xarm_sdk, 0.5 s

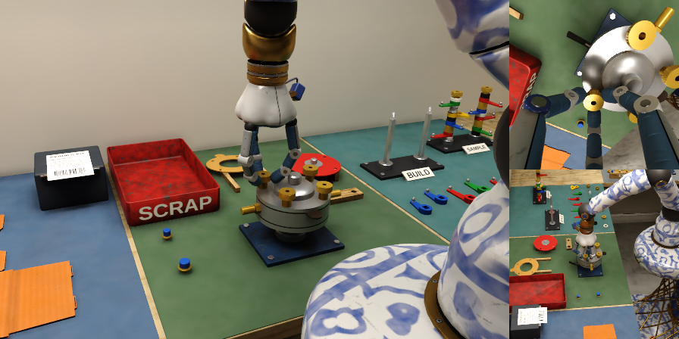R 467 -6 120, 0 0 -100, -99 16 0, 22, tips 0 -20 147, 16 10 147, -16 9 146. Base. Camera -65 379 429, 75 -52 -42, -56 -83 3
arm.set_servo_cartesian([467.0, -6.3, 119.7, -180.0, 0.0, -99.3])
arm.set_gripper_position(131)
arm.move_thumb(0.0, -19.6, 146.8)
arm.move_index(15.9, 9.6, 147.0)
arm.move_middle(-16.1, 9.4, 146.5)
base.move(0.0, 0.0, 0.0)

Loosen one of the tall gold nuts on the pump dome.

arm.set_servo_cartesian([466.9, -6.1, 119.8, -180.0, 0.1, -41.3])
arm.set_gripper_position(24)
arm.move_thumb(0.0, -7.1, 140.3)
arm.move_index(-1.0, -1.2, 136.6)
arm.move_middle(-1.0, 0.7, 137.8)
base.move(-0.1, -0.1, 0.0)
